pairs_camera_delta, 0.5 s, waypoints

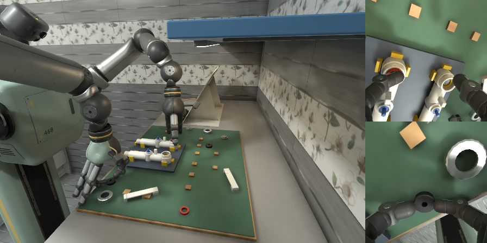R -217 180 586, 2 93 37, -66 29 -69, 20, tips 0 -21 129, 23 93 138, 0 16 130, -23 90 140. L -27 61 697, 5 99 9, 6 8 -99, 63, tips 0 45 144, 23 -101 131, 0 -36 143, -23 -103 129. Base. Camera 397, -2 -93 -37

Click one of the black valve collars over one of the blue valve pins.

R: position x=+1 y=+0 z=+0 rotation rx=+0.1 ry=+0.1 rz=+0.0 grip=-15 thumb thumb_x=+0 thumb_y=+2 thumb_z=-1 index index_x=+0 index_y=-1 index_z=+1 middle middle_x=+0 middle_y=-5 middle_z=-2 ring ring_x=+0 ring_y=+2 ring_z=-1 | L: position x=+0 y=+12 z=+5 rotation rx=-0.6 ry=+0.2 rz=+0.4 grip=+21 thumb thumb_x=+0 thumb_y=+0 thumb_z=+0 index index_x=+0 index_y=-2 index_z=-1 middle middle_x=+0 middle_y=-20 middle_z=+3 ring ring_x=+0 ring_y=+0 ring_z=+0 | base forward=+0 left=+0 turn_left=+0.0
